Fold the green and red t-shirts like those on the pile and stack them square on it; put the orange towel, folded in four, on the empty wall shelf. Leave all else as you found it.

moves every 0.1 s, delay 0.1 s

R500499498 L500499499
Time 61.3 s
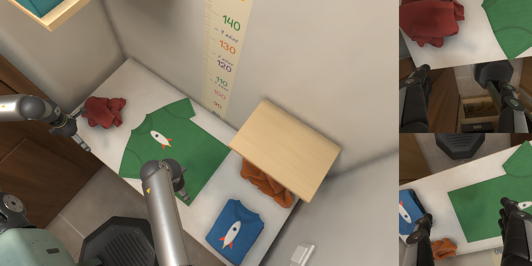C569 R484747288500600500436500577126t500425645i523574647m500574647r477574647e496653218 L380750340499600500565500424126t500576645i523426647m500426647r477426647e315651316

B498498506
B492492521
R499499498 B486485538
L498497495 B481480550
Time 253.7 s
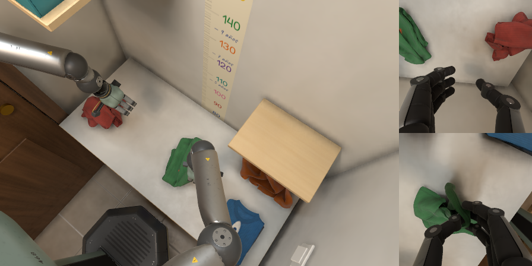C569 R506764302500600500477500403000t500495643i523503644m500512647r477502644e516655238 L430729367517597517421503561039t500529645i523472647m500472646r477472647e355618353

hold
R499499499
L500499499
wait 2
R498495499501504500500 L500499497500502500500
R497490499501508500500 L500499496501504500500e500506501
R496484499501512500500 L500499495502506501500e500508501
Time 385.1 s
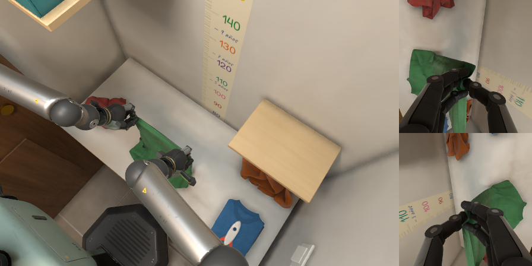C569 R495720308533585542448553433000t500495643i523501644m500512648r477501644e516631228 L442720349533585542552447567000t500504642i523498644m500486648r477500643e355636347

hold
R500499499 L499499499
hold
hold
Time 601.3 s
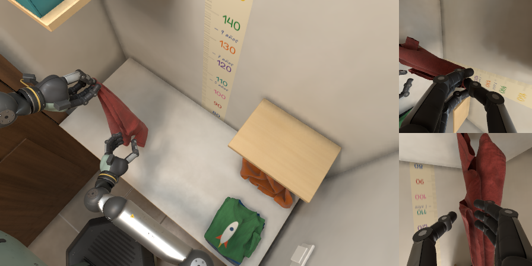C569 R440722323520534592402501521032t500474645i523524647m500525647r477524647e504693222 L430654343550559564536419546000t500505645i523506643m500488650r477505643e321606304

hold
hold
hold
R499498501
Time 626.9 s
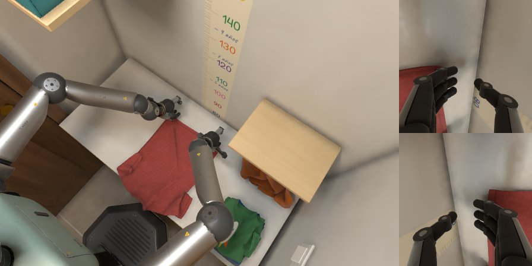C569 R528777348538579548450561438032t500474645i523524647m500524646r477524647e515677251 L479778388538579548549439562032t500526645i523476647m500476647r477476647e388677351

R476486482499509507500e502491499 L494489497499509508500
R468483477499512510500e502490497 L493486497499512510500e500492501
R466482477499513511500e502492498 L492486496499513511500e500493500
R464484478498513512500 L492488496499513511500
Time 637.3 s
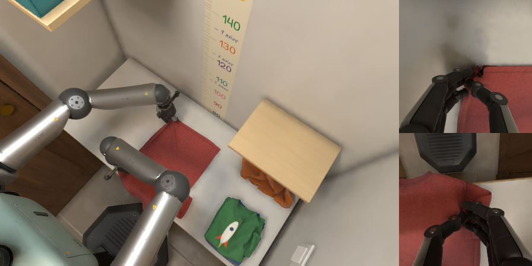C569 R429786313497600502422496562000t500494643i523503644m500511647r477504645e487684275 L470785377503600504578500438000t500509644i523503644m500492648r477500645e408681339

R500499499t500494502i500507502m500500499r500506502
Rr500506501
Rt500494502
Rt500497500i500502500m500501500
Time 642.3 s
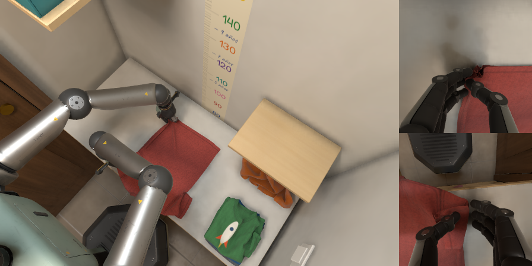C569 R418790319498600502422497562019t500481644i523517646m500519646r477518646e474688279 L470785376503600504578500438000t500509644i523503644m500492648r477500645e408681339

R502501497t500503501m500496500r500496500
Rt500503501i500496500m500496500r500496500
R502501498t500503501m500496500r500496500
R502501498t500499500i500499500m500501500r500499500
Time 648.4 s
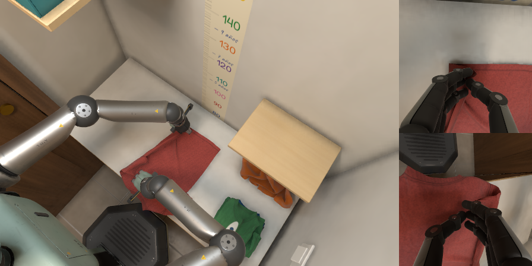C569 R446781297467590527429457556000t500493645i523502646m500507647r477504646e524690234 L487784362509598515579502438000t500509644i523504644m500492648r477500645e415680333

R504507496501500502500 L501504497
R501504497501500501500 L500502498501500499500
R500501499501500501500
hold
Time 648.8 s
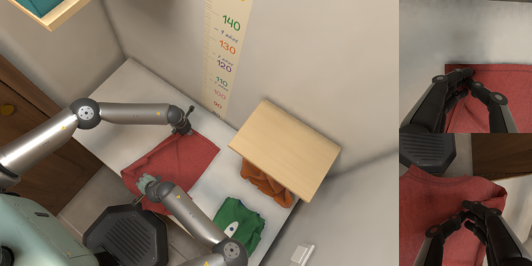C569 R448785296464589529431454555000t500493645i523502646m500507648r477504646e526693229 L489786361510598516578502438000t500509644i523504644m500492648r477500645e416682332

hold
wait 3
R497499500 L498499500
hold
L498499500
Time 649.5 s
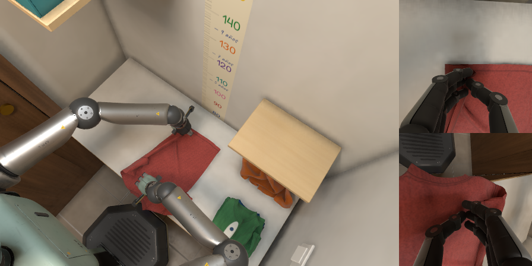C569 R448785296463588529431453555000t500493645i523502646m500507648r477504646e526693229 L489786361511598516578502438000t500509644i523504644m500492648r477500645e416682332

R499500500
hold
hold
hold
hold
hold
hold
Rt500502499m500497499
hold
hold
hold
hold
hold
hold
hold
Rt500503499
hold
hold
hold
hold
Rt500502499
hold
hold
hold
hold
hold
Rt500503499m500496499
hold
hold
Rm500496498
hold
Rt500502499
Rr500499500
hold
Rm500497499
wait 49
R498493501499500498500t500503499m500496499
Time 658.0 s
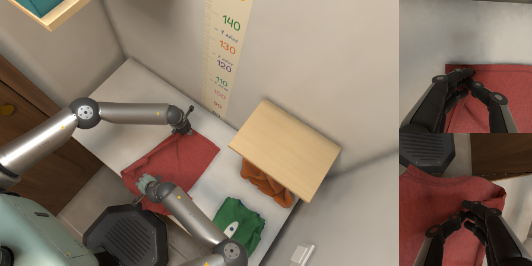C569 R448785296463588529431453555000t500493645i523502646m500507648r477503646e526693229 L489786361511598516578502438000t500509644i523504644m500492648r477500645e416682332

R496487502498500497500t500502499i500501500r500501500
R493482505496500496500t500499500i500504500m500500499r500504500
R491479506495500494500m500499499r500503500
R490482508495500493500t500496500i500506500m500502499r500506500
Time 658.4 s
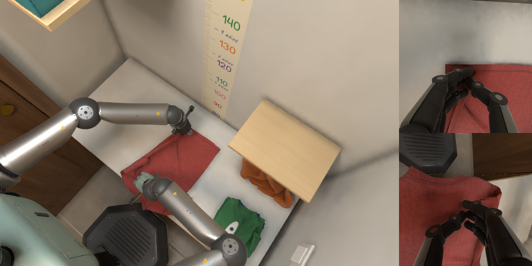C569 R446780297466591526429457556000t500492645i523503646m500507648r477504646e525690234 L489786361511598516578502438000t500509644i523504644m500492648r477500645e416682332

R488487509495500493500t500499499i500502500m500500499r500502500
R485492512495500493500t500496499i500505500m500503499r500505500
R482494515495500493500t500499500i500502500m500501500r500502501e473486539
R480496517494500493500t500495500i500505500m500505500r500505500
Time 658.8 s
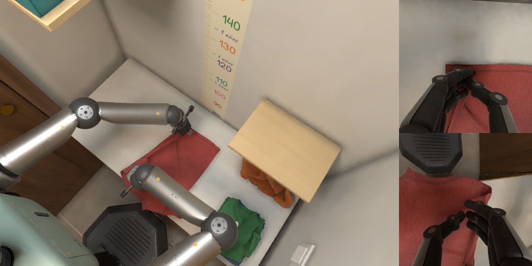C569 R442774301476595519425469559000t500490645i523508646m500508646r477508646e517683249 L489786361511598516578502438000t500509644i523504644m500492648r477500645e416682332

R480497517494500494500t500498500i500502500m500502500r500502500 L498499500
R481497515495500494500t500495500i500505500m500505500r500505500
R483499512495500493500t500492500i500507500m500507500r500507500
R487507509495500493500t500490500i500510500m500510500r500510500
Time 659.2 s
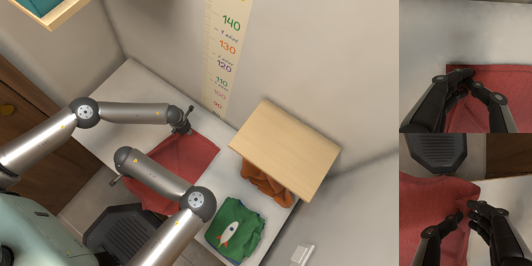C569 R434773309485598511423482561007t500487645i523512646m500512646r477512646e503679264 L489786362511598516578502438000t500509644i523504644m500492648r477500645e416682332

R491515506495500493500t500488500i500512500m500512500r500511500
R495520502t500488500i500512500m500512500r500512500
R498520500t500489500i500510500m500510500r500510500
R501517499r500507500
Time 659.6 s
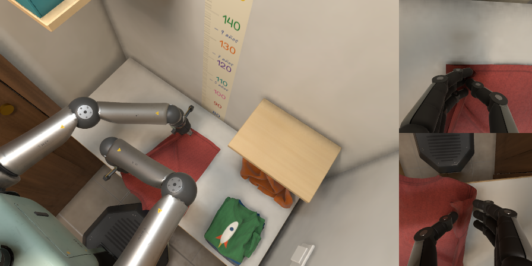C569 R430779312494600504422493562031t500475645i523524646m500524647r477524646e491681273 L488786362511598516578502438000t500509644i523504644m500492648r477500645e416682332

R501512498
R500506499
hold
hold
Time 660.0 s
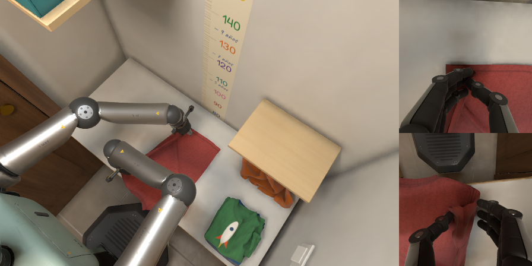C569 R430785312494600504422493562045t500468645i523530646m500530647r477530646e491685272 L489786361511598516578502438000t500509644i523504644m500492648r477500645e416682332

hold
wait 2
R500499498
hold
hold
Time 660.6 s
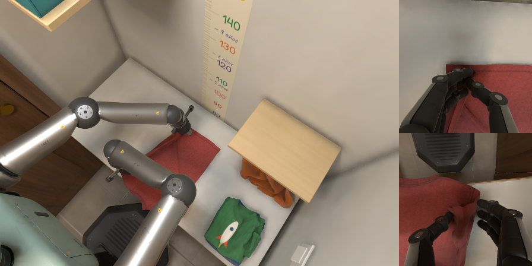C569 R430785312494600504422493562045t500468645i523530646m500531647r477531646e491685272 L488786362511598516578502438000t500509644i523504644m500492648r477500645e416682332

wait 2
Rt500501500
Rt500505500i500498500m500497500r500498500
Rt500501500i500499500m500498500r500499500
Rt500504500i500498500m500498500r500498500
R500499499t500508498i500495499m500496499r500495499
Rt500514497i500492499m500493499r500492499
Rt500514496i500491499m500491499r500491499
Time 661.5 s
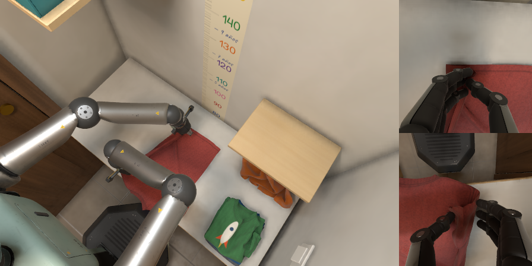C569 R430785312494600504422493562038t500472645i523528646m500528646r477528646e491685272 L489786362511598516578502438000t500509644i523504644m500492648r477500645e416682332

R500500499t500512497i500492499m500492499r500492499
Rt500509498i500493499m500493499r500493499
Rt500507498i500494499m500494499r500494499
R500499498t500506499i500494499m500494499r500494499
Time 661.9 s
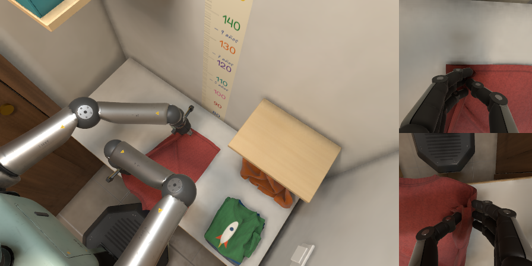C569 R430785312494600504422493562015t500486641i523519645m500519645r477519645e491685272 L489786362511598516578502438000t500509644i523504644m500492648r477500645e416682332

Rt500505499i500495499m500495499r500495499
R500499499i500496500m500496500r500496500
Rt500503500i500497500m500497500r500497500
Rt500504500i500497500m500496500r500497500
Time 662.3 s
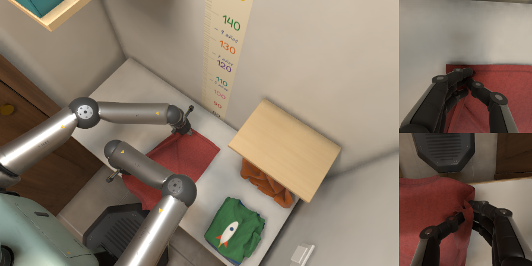C569 R431785311494600504422493562003t500492640i523513644m500513644r477513644e491685272 L489786362511598516578502438000t500509644i523504644m500492648r477500645e416682332

R500499499i500497500r500497500
Rt500505499i500497500m500495499r500497500
Ri500497500m500494499r500496500
Rt500506498i500497499
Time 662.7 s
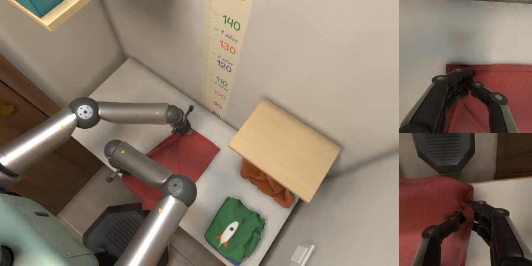C569 R431785311494600504422493562001t500493641i523509644m500512645r477509644e491685272 L489786362511598516578502438000t500509644i523504644m500492648r477500645e416682332

R500500498i500497499m500493498r500497499
Rt500506498i500497500m500492498
R500499499r500498500
Rt500507497i500498500r500498500
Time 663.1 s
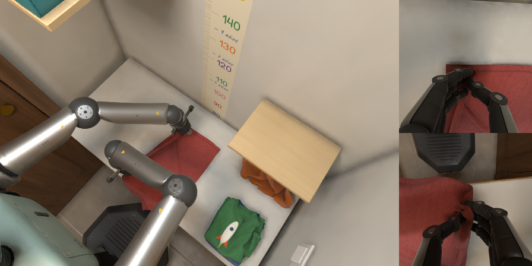C569 R431785311494600504422493562001t500494642i523506644m500512646r477506644e491685272 L489786362511598516578502438000t500509644i523504644m500492648r477500645e416682332

Ri500498499m500491497r500498500
Rt500508497
Rr500498500
hold
Rt500508496i500498500m500490497r500498499
hold
Rr500498499
Rm500489496
Rt500509496
hold
Ri500499500
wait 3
Rm500488496
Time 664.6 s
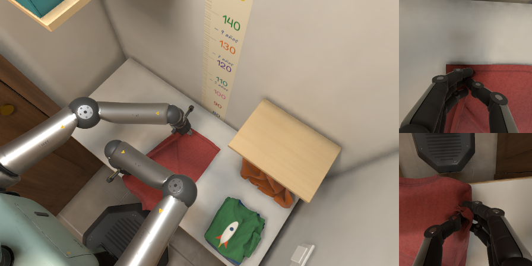C569 R431785311494600504422493562001t500494642i523503644m500513647r477503644e491685272 L489786362511598516578502438000t500509644i523504644m500492648r477500645e416682332

R500499498
R502497497501500501500
R505494496502500503500i500499500
R507493494504500504500
R508493493505500505500r500498500
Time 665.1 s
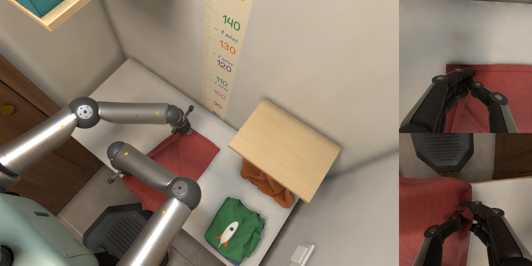C569 R432783310491599506422489562001t500494643i523503644m500513647r477503644e494684270 L488786362511598516578502438000t500509644i523504644m500492648r477500645e416682332

R509493492505500506500e525497481
R509494492504500506500
R509497492504500506500t500509496
R508499492505500506500
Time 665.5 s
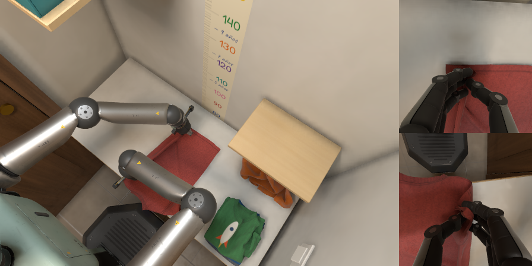C569 R436781307483598513424478561001t500494643i523502644m500513647r477502644e505683262 L489786361511598516578502438000t500509644i523504644m500492648r477500645e416682332

R509500492505500506500
R510501491505500506500i500499500m500487496
R510502491505500506500t500509495
R510503491505500506500i500498499
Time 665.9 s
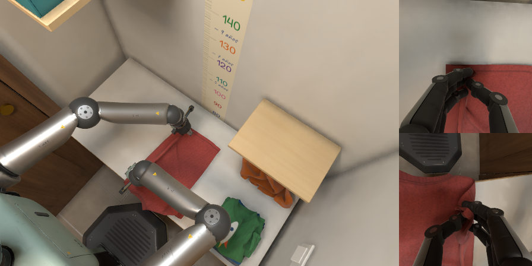C569 R440781304474594521426467559001t500495643i523502644m500513648r477502644e515686251 L489786362511598516578502438000t500509644i523504644m500492648r477500645e416682332

R508504492505500506500t500510495r500498499
R508505492504500506500
R508505493504500506500
R507506494504500505500r500499500
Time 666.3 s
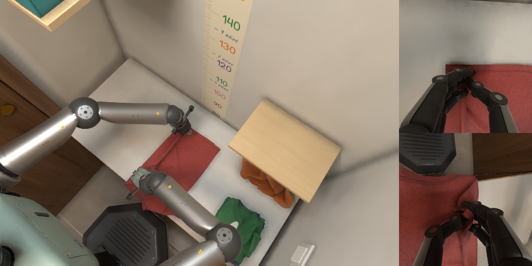C569 R444783301465590527430456556000t500495643i523501644m500513648r477502644e522691239 L489786361511598516578502438000t500509644i523504644m500492648r477500645e416682332

R505505495504500504500
R502504497
R501502498501500501500
hold
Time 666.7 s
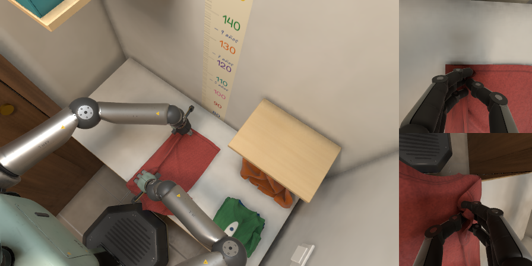C569 R446786299461587531432450554000t500495643i523501644m500513648r477502644e525694231 L489786361511598516578502438000t500509644i523504644m500492648r477500645e416682332

hold
R498499500
hold
hold
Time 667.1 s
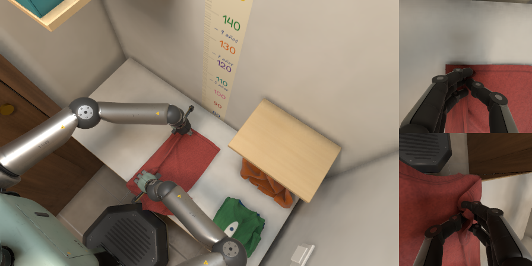C569 R446786299461587531432450554000t500495643i523501644m500513648r477502644e526694230 L489786361511598516578502438000t500509644i523504644m500492648r477500645e416682332

R497499501
hold
hold
hold
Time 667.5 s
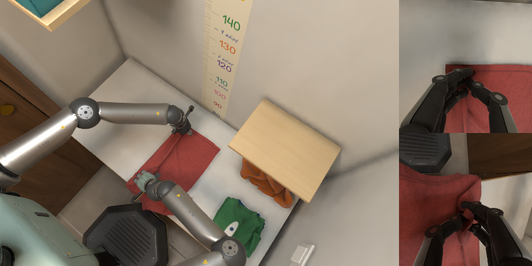C569 R446786299461587531432450554000t500495643i523501644m500513648r477502644e525694231 L489786361511598516578502438000t500509644i523504644m500492648r477500645e416682332

hold
R500500499499500499500t500509496 L499499499
R501500498499500498500t500505498i500502501m500490496r500502500 L499500498t500494498i500497501m500507497r500498501
R500500498499500498500t500496501i500508503m500496498r500508502 L499500498t500500499i500489502m500500498r500491502
R500500498498500498500t500494502i500508503 L500500498t500500501m500501498r500492502
R500500499498500498500t500490502i500510502m500500498r500509502 L500500499t500504500i500488501m500497498r500491501
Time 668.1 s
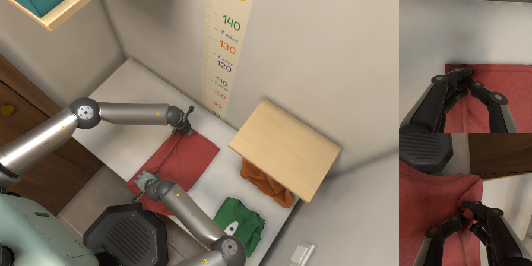C569 R446786299462588530431452554001t500494643i523503645m500513648r477504645e525694231 L489786361511598516578502438000t500509644i523500645m500491648r477498645e416682332

R500499499499500498500t500493502i500504501m500498499r500504501 L499500499t500503501i500495501m500499499r500496501
R501500499499500498500t500491501i500505500m500502499r500505501 L499500498t500505500i500494500m500496499r500495500
R501500498499500498500t500497500i500502500m500501500r500502500 L500500498t500502500i500498500m500498500r500498500
R501500498499500498500t500496500i500505500m500505500r500505500 L500500498t500505500i500495500m500495500r500495500
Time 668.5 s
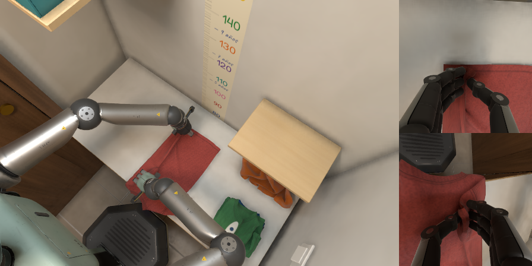C569 R447786298465589528430455555008t500486645i523511647m500512646r477512646e524693233 L489787361511598516578502438005t500512645i523490646m500490646r477490647e416683331

R501500498498500498500t500500499i500502500m500502500r500502500 Lt500502500i500498500m500498500r500497500
R500500499498500498500t500497500i500505500m500505500r500505500 L500500499t500505500i500495500m500495500r500495500
R500499499499500498500t500494500i500506500m500506500r500506500 Lt500507500i500493500m500493500r500493500
R500496499499500498500i500506500e499494505 L499497498t500506500
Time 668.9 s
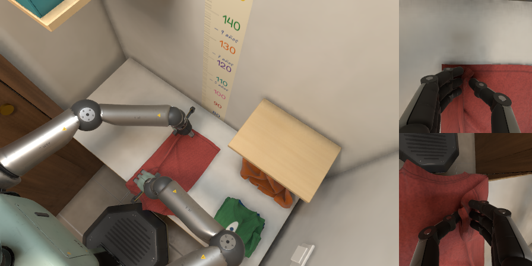C569 R448786298467591526429458556014t500483645i523515646m500515646r477515646e524692235 L490787360511598516578502438012t500516645i523486646m500486646r477486646e417683331

R500494498t500499500i500501500m500501500r500501500e499491505 L499494498t500501500i500498500m500499500r500498500
R501490498498500498500t500498500i500502500m500502500r500502500e501489504 L499491499t500502500i500498500m500498500r500497500
R502487497498500498500t500498500i500502500m500502500r500502500 L499489499t500502500i500498500
R502486498498500498500 L500488498
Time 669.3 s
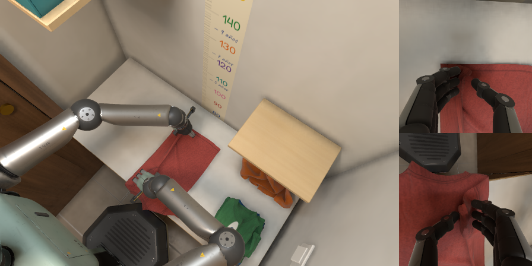C569 R448784297470592524428461557023t500479645i523520646m500519646r477520646e524689237 L490785360511598516578502438021t500520645i523481646m500481646r477481646e417682331

R502487497498500497500 L500488498
R501489498 L499490499
R500491499499500499500 L499493499
R499496499499500499500
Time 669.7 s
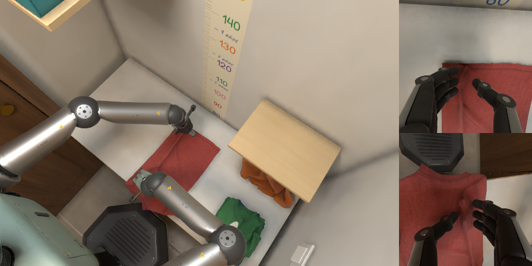C569 R450778296473594522427465558027t500477645i523522647m500521646r477522646e524684238 L491780360511598516578502438025t500522645i523479646m500480646r477479646e416679332

L499498499
hold
hold
hold
hold
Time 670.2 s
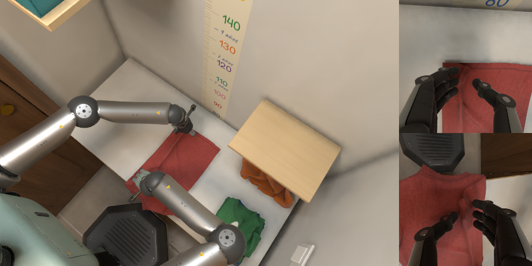C569 R450778296473594521426466558027t500477645i523522647m500521646r477522646e523684239 L491780360511598516578502438025t500522645i523479646m500479646r477479646e417678332

R500499499
hold
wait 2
R498504500498500498500 L498502499
R497508501497500496500 L498506499
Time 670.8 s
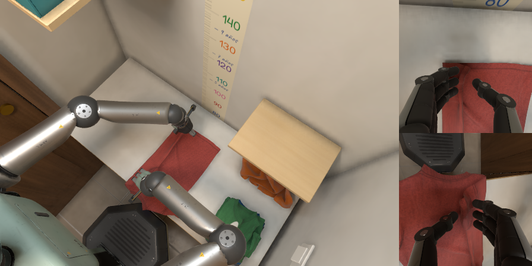C569 R450778296473594521426466558027t500477645i523522647m500521646r477522646e524683238 L491780360511598516578502438025t500522645i523479646m500479646r477479646e417678332

R497512503495500493500 L499509500
R497514503493500491500 L499510500
R497512502493500491500 L499509499
R498509501493500491500 L499507498
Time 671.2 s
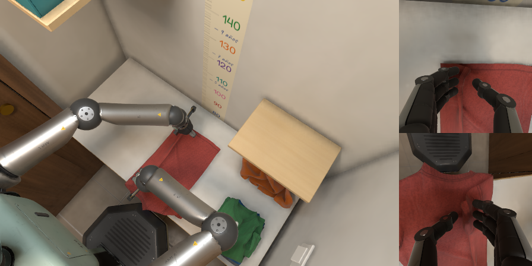C569 R450783297482597514424478561027t500477645i523522647m500521646r477522646e518684248 L491784360511598516578502438025t500522645i523479646m500479646r477479646e417681330

R500506499495500493500 L501503497
R502502497 L502501497
R505500494499500499500 L503500495
R508500492 L505499493
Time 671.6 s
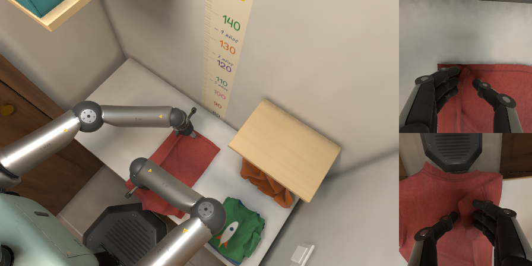C569 R450786297491599507422489562027t500477645i523522647m500521646r477522646e512684255 L492786359511598516578502438025t500522645i523479646m500479646r477479646e419683329

R511500490e508496491 L507499492
R513500489 L508500492
R512500490 L507500493
R509498492 L504498495500499500500
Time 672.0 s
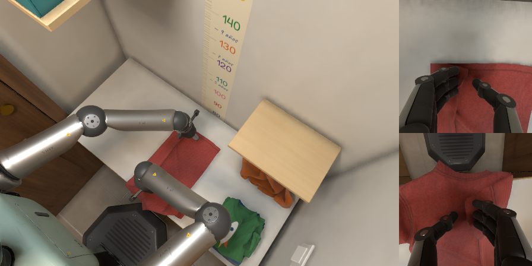C569 R455786293492599506422490562027t500477645i523522647m500522646r477522646e515683251 L495786356511598516578502438025t500522645i523479646m500479646r477479646e422684325

R508491493502497499500 L497491497500496499500
R509483493503493498500 L490482500500493497500
R512477493504488498500 L485475501500489495500
R515474492505485498500 L482472501500485493500
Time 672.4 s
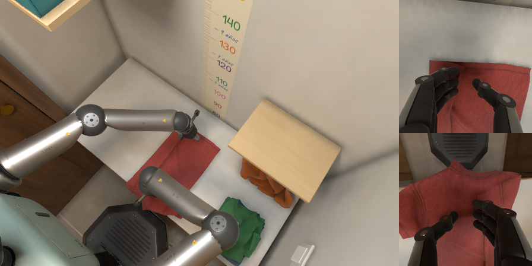C569 R460782289492599508419489557027t500477645i523522647m500521646r477522646e519680246 L495783355511598517582500443025t500522645i523479646m500479646r477479646e420681328

R516475492505483497500 L480475501499484494500
R516479493504483496500e507480485 L480481500498484496500
R516482495503483495500 L480485500498483496500
R515484497503483495500 L480487501497483496500
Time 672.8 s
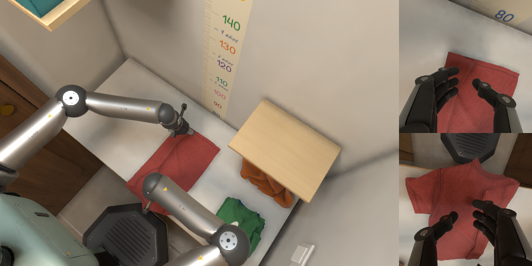C569 R467772286494599514407489535027t500477645i523522647m500521646r477522646e524671237 L487773356516597519593492463025t500522645i523479646m500479646r477479646e408674340

R514486498503483496500 L479489500497483497500
R514487499503484496500 L480490499497483497500
R514489500504484495500 L482491496498484496500
R513493501503483495500 L484493494498484497500
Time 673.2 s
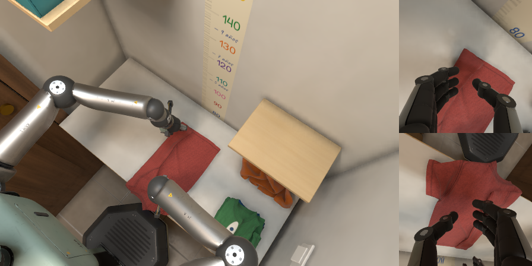C569 R473766286496598517401495510027t500477645i523522647m500521646r477522646e527665230 L479768356516597520598486489025t500522645i523479646m500479646r477479646e398672346

R512496504502483495500 L486495492497483497500
R511498505502484494500 L489496490497484497500
R511499506501485493500 L489497488497484497500
R512500508500485492500e495493509 L489497487497484497500
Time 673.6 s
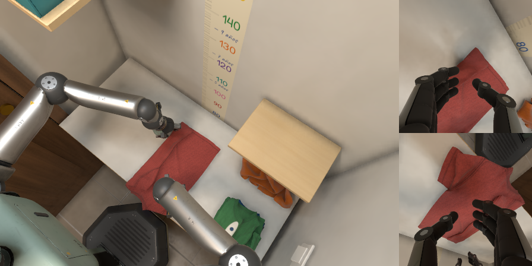C569 R479764287499598520401502484027t500477645i523522647m500521646r477522646e528664227 L473766352516597520597481514025t500522645i523479646m500479646r477479646e393673349

R512500510499484491500 L488497486497484497500e495500502
R512500511500484491500 L487497485497484496500e496495502
R513500511500485491500 L487496485497484496500e496495502
R513500512500485491500 L487497484497484497500e497493501
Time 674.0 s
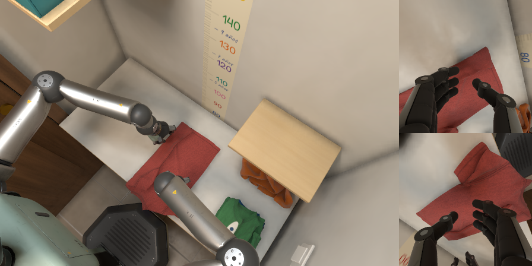C569 R485764292506598520409514461027t500477645i523522647m500521646r477522646e526661230 L468765347516597520590477538025t500522645i523479646m500479646r477479646e390673350

R513502513500484492500 L487498484497484497500e499492500
R514502514500484492500 L487498484497484497500e497496501
R514501513500485491500 L487498484497484497500e497496501
R513501513500485491500 L487499484497484497500e499493500
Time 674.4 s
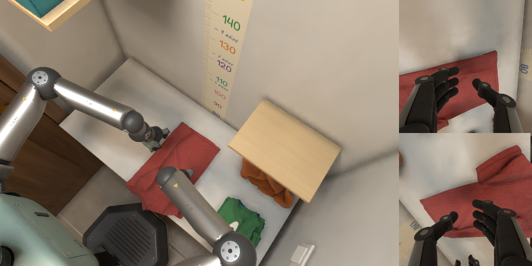C569 R492765298513597522423524440027t500477645i523522647m500521646r477522646e525660234 L463764340516596521576474559025t500522645i523479646m500479646r477479646e388670351

R511502513500485492500 L487498485497484497500e499495500
R511502513500485492500 L488499485497484497500e501495499
R512502513498484493500 L489499484497483497500e503492498
R512502513497483494500 L491499482496483498500e507493496
